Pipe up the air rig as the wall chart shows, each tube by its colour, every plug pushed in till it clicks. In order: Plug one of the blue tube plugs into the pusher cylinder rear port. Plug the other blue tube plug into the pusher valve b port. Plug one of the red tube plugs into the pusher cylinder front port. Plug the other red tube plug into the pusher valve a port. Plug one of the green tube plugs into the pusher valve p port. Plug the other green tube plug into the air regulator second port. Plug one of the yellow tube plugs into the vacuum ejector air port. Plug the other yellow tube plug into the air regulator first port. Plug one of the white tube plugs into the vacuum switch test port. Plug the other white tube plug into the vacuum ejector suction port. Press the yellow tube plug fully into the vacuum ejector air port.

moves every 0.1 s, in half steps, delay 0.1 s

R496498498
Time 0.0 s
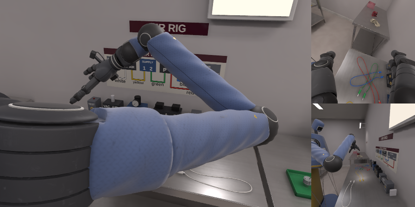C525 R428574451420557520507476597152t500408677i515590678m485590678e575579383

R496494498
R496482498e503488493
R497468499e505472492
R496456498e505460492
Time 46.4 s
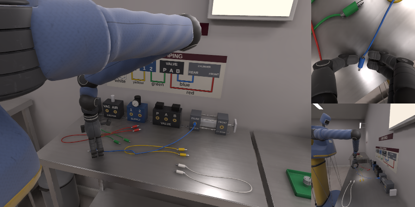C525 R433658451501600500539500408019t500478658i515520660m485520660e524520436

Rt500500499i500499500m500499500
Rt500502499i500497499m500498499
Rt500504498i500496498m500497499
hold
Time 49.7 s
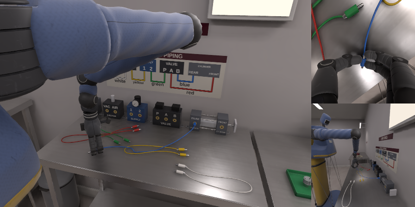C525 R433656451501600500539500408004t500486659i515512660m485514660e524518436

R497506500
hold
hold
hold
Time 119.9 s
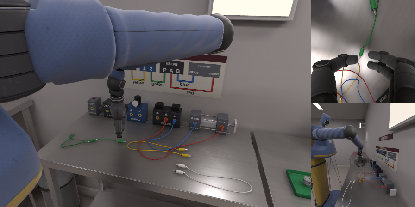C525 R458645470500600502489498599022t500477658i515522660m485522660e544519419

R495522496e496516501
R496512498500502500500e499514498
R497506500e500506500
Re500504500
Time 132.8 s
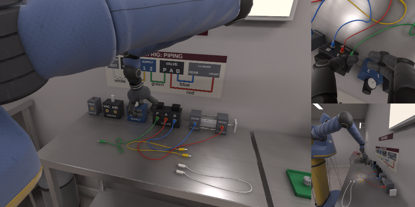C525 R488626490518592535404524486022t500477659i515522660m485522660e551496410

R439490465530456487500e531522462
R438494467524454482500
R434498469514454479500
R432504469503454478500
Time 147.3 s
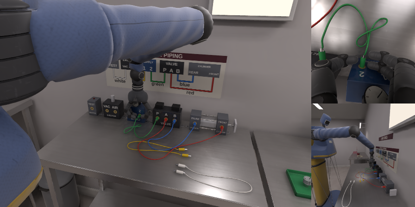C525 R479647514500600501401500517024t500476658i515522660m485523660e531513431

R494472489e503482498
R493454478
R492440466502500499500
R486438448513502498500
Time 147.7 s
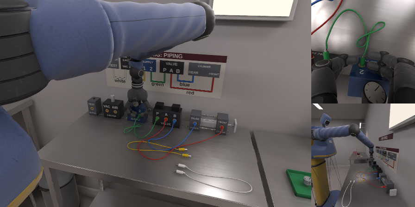C525 R479641512500600501401500517023t500477658i515522660m485522660e533509429

R484442435525502496500
R483454428540502493500e571484427
R483466428551502492500e568494424
R480478423556502491500
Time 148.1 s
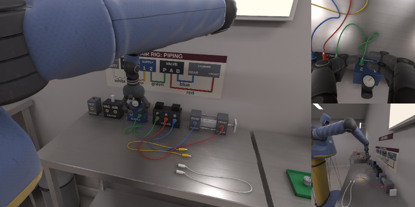C525 R476630499504598520402501518023t500477658i515522660m485522660e546502416

R479490416550502493500
R479506411523504500500e537528455
R480528410494506505500e514518482
R483542428468504507500e496508505
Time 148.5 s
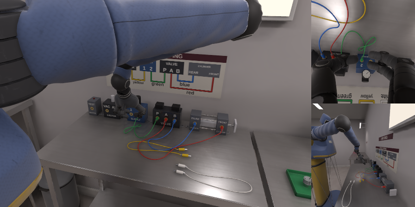C525 R472627482509587549402498521023t500477658i515522660m485522660e556506404

R488548447450504510500e484504522
R491548464446504511500e479506528
R494550475450502510500
R494550482460502507500
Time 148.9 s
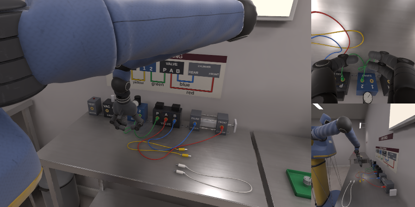C525 R470638468504597522403498524023t500477658i515522660m485522660e553507408

R496548485472502503500
R496540491486502501500
R496534495494500502500
R498520497498500501500
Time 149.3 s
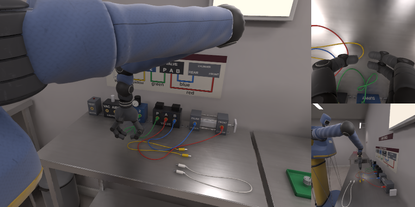C525 R469649465500600501403500526023t500477658i515522660m485522660e549513414

R498512497
R497504500
R497500500
hold
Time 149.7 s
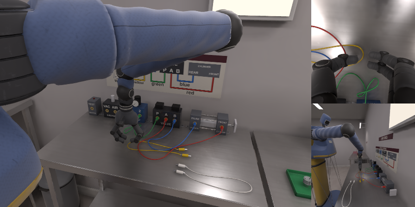C525 R469652465500600500403500526023t500477658i515522660m485522660e549515414

hold
hold
R497508500e498500504
R497520500e494508505
R497522500e497520502
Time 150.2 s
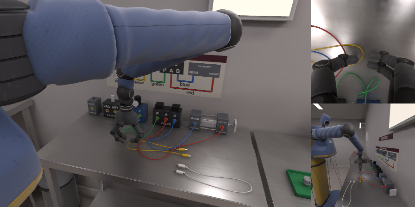C525 R469653465500600500403500526023t500477658i515522660m485522660e548515415

R497518500e500514500
R498516497e500514500
R499506498e500512497
Re504512495
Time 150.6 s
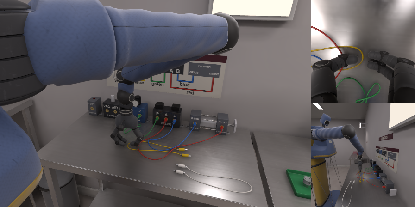C525 R469658465500600500403500526023t500477658i515522660m485522660e547518416

R498504497
Rt500500501i500500501m500500501
Rt500501500
Rt500503499i500498500m500498500
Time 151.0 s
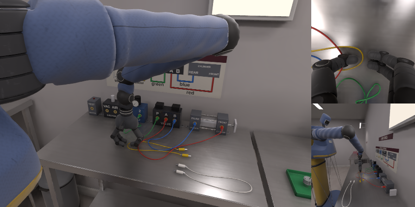C525 R469658465500600500403500526022t500477658i515521659m485521659e548519415

Rt500505498i500496499m500496499
hold
Rt500502500i500498500m500498500
Rt500500501
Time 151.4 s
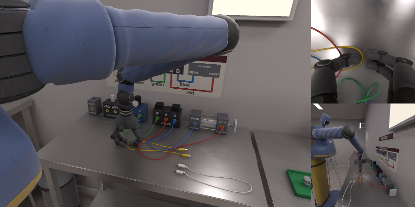C525 R469659465500600500403500526014t500481656i515518658m485518658e548519415

Rt500501501i500499501m500499501
Rt500503499i500497500m500497500
Rt500504499i500496500m500496500
Rt500504498i500496499m500496499
R499496498t500504500i500496500m500496500
R499484498t500503500i500497500m500497500
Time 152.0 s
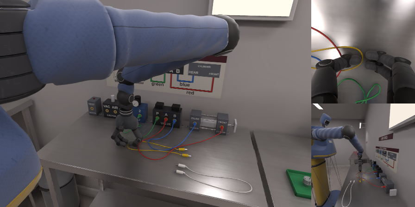C525 R469659465500600500403500526007t500485655i515515658m485514658e548519415

R499468498t500503500i500497500m500497500
R500454497t500503500i500497500m500497500
R504442495502500499500t500501503i500498502m500498502
R504448495t500501503i500498502
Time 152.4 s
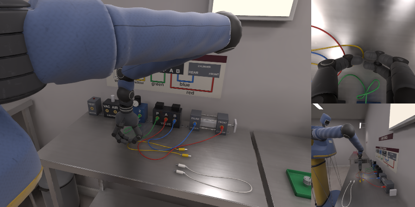C525 R469653465500600500403500526000t500489655i515511658m485511657e549516414

R500472497t500502502i500497502m500498502e505480494
Rt500499501i500501501m500501501e498492501
Rt500502498i500498499m500498499
Rt500505497i500496498m500496498
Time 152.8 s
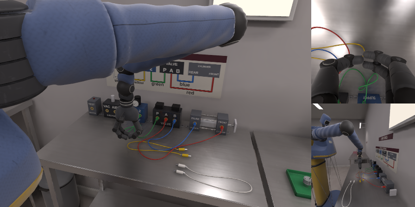C525 R470647464500600501403500526000t500490658i515509660m485509660e550511412

Rt500507496i500494497m500494497
Ri500496498
R494504499t500500499i500500499m500500499
R491514502497500500500t500491502i500508501m500508501
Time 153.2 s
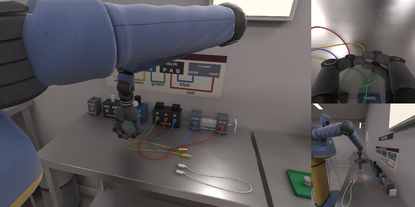C525 R470647464500600501403500526000t500494656i515506658m485506658e550511412

R491520502t500485503i500514502m500514502
R493522500500500500500t500485503i500514502m500514502
R497522500
R499520498
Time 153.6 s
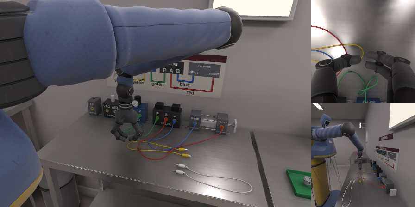C525 R469651465500600500403500526014t500481658i515517660m485518660e548514414

R498516497
R496514498
R497508500
R499504498
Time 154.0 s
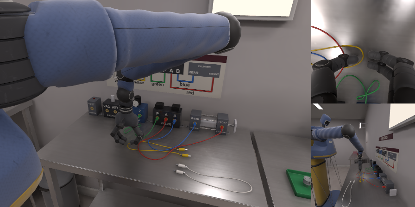C525 R469655465500600500403500526022t500477659i515522660m485522660e548517415

hold
hold
hold
hold
R497504500
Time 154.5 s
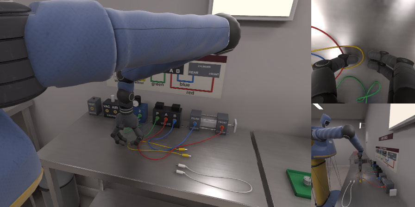C525 R469656465500600500403500526022t500477659i515522660m485522660e548518415

R497508500
R496508498
R497506500
R499504498
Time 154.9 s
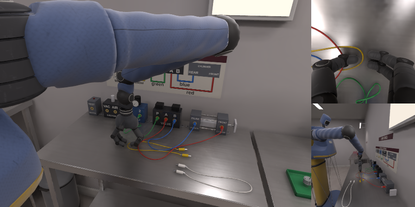C525 R469658465500600500403500526022t500477659i515521660m485522660e548519415

R499504498
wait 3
Rt500506500i500496500m500496500
hold
Rt500506500i500495500m500496500
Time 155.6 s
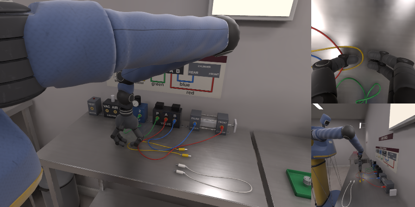C525 R469658465500600500403500526020t500478658i515521660m485521660e548519415

Ri500496501m500496501
Rt500502501i500496501m500496501
Rt500502501i500496501m500496501
Rt500503501i500496501m500496501
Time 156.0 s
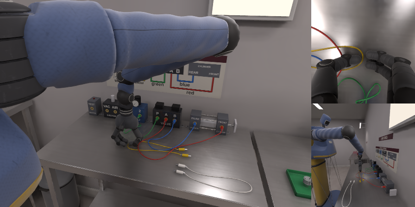C525 R469658465500600500403500526009t500484658i515515660m485516659e548519415

Rt500503500i500496500m500496500
Rt500503500i500495500m500496500
Rt500503500i500495500m500496500
Rt500503501m500496501
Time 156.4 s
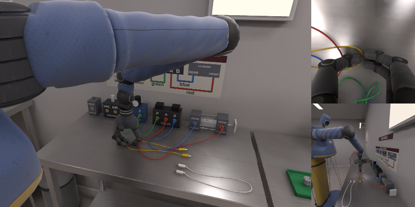C525 R469658465500600500403500526001t500487658i515510659m485511659e548519415

Rt500503501m500497501
Rt500503501i500496501m500496501
Rt500504501m500496501
Rt500504500i500495500m500495500
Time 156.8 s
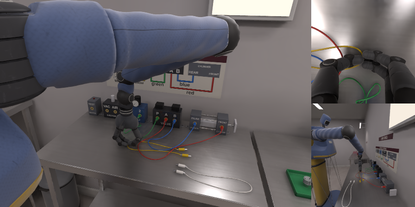C525 R469658465500600500403500526000t500491658i515507660m485507660e548519415

Rt500502500
Rt500503498i500497498m500497498
Rt500506496i500495497m500495497
Rt500508495i500493496m500494496
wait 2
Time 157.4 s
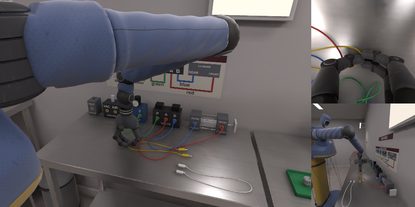C525 R469658465500600500403500526000t500491659i515505660m485505660e548519415

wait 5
R498498497e498496501
R499486498
R499468498
R502450496
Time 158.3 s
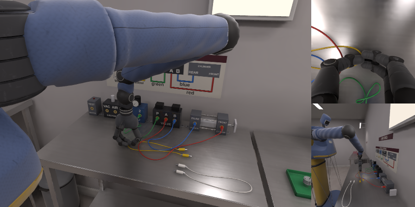C525 R469657465500600500403500526000t500491659i515505660m485505660e547518415

R506436495
R509424496503500500500e518454477
R514414495506500498500
R520408493506500498500
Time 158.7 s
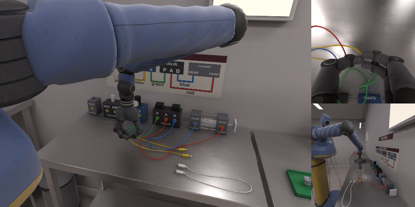C525 R471644464500600501403499526000t500491659i515505660m485505660e551510411

R523406490507500500500
R527406490509500498500e532448446
R528406491509500498500e528448447
R528406491509500498500e530454440
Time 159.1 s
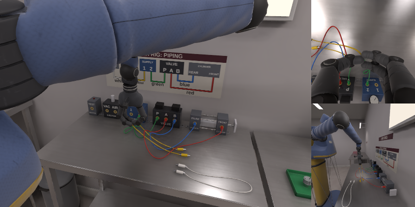C525 R476624463500600508403498526000t500491659i515505660m485505660e558498401

R531406492509500498500e529460438
R533408490510500497500e528464437
R531406492510500497500e527462435
R528408491510500497500e524466435
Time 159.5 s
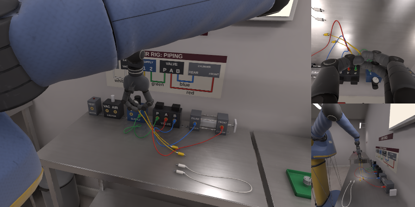C525 R484604461501599516403497525000t500491659i515505660m485505660e564488387

R524406492510500497500e521466437
R518404491510500497500
R504402495510500497500
R485406496510500497500
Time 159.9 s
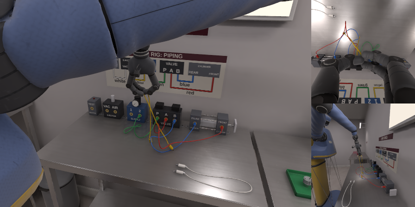C525 R490583460503597525403496525000t500491659i515505660m485505660e569480374

R459418498509500498500e482440493
R432438499509500498500e460404513
R416458498508500497500e448404531
R415478496506500498500e454440542
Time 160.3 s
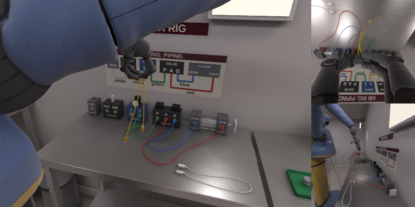C525 R482566460504595532403495525000t500491659i515505660m485505660e564465373

R425492496504500499500e465472543
R440498497504500502500e472486536
R453500497503500500500
R465500496503500500500
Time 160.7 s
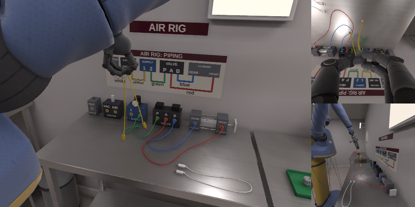C525 R466563459505593536403495525000t500491659i515505660m485505660e553454383

R472500496
R480498497
hold
R494498499
